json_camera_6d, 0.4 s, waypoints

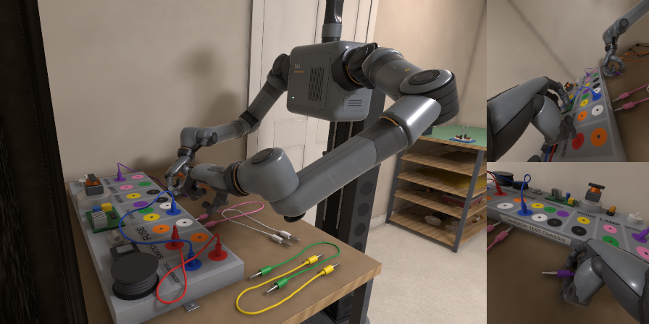R -208 113 1026, 30 95 -1, -80 25 -54, 9, tips 17 28 107, 25 64 109, 6 44 75, -13 40 67. L -100 89 651, -44 74 51, 69 64 -34, 9, tips 17 -28 107, 26 -64 109, 6 -44 75, -13 -40 67. Base. Camera 408, 4 -96 -28
{"right": {"position": [-0.208, 0.113, 1.026], "rotation": [0.515, -0.168, -0.841, -0.803, 0.248, -0.542], "gripper": 0.009, "thumb": [0.017, 0.028, 0.107], "index": [0.025, 0.064, 0.109], "middle": [0.006, 0.044, 0.075], "ring": [-0.013, 0.040, 0.067]}, "left": {"position": [-0.100, 0.089, 0.651], "rotation": [0.576, -0.201, 0.792, 0.687, 0.645, -0.335], "gripper": 0.009, "thumb": [0.017, -0.028, 0.107], "index": [0.026, -0.064, 0.109], "middle": [0.006, -0.044, 0.075], "ring": [-0.013, -0.040, 0.067]}, "base": [0.000, 0.000, 0.000]}

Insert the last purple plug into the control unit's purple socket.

{"right": {"position": [-0.209, 0.123, 1.029], "rotation": [0.515, -0.168, -0.841, -0.803, 0.247, -0.542], "gripper": 0.010, "thumb": [0.017, 0.028, 0.107], "index": [0.026, 0.064, 0.109], "middle": [0.006, 0.044, 0.074], "ring": [-0.013, 0.041, 0.066]}, "left": {"position": [-0.100, 0.089, 0.651], "rotation": [0.576, -0.201, 0.792, 0.687, 0.645, -0.335], "gripper": 0.010, "thumb": [0.017, -0.028, 0.107], "index": [0.026, -0.065, 0.109], "middle": [0.006, -0.044, 0.075], "ring": [-0.013, -0.040, 0.067]}, "base": [0.000, 0.000, 0.000]}
